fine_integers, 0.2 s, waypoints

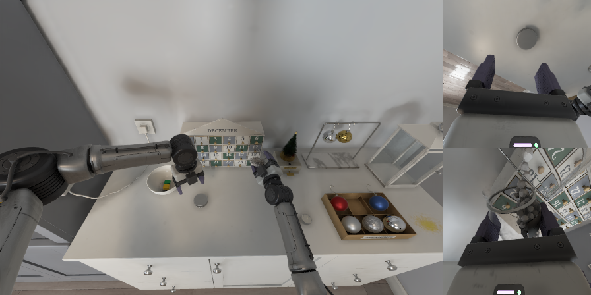R 762 -5 990, 89 46 0, -28 55 -79, 71. L 557 235 1003, 0 0 -100, 73 -69 0, 76. Base. Camera 240 23 1524, 70 20 -68, 28 -96 0
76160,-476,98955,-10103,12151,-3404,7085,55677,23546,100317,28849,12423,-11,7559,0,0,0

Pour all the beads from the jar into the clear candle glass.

76395,-929,99157,-9596,12534,-2772,6129,55698,23528,100304,28856,12409,5,7559,-4,-1,0
